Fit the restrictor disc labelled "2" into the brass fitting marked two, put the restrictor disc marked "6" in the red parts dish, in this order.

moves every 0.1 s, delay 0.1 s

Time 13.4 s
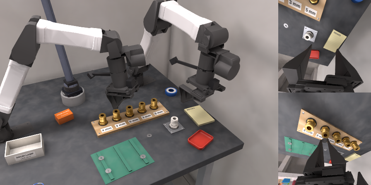C533 R475632428511599494543501590017 L545625433499600501580501560075

R498507501499501502500
hold
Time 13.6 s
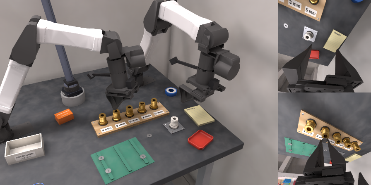C533 R475633428511599494543501590017 L545625433499600501580501560075

hold
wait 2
R498511503
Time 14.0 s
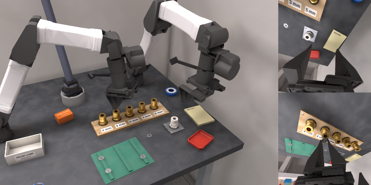C533 R475633428511599493543501590017 L545625433499600501580501560075

R498516505500500502500
R499514505501500501500
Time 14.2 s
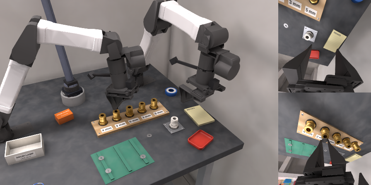C533 R475634429510599493543501590017 L545625433499600501580501560075

R500510503501501500500
R500509503
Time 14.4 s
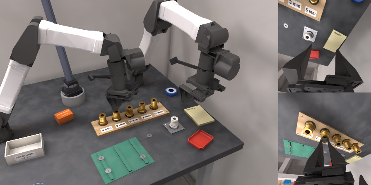C533 R475635429510599494543501590017 L545625433499600501580501560075

R499510503
hold
